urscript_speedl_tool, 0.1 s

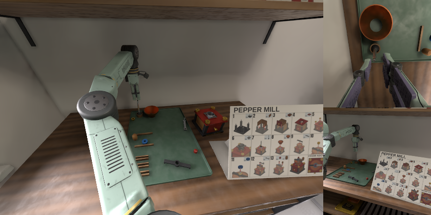R -156 324 601, 1 100 -1, 11 -1 -99, 24. Base. Camera 495, 0 57 82, 100 0 0

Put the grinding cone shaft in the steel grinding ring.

speedl(in_tool([-0.010, -0.006, 0.001, 0.04, 0.01, -0.06]), a=5)
rq_move(204)
set_base([0.000, 0.000, 0.00])
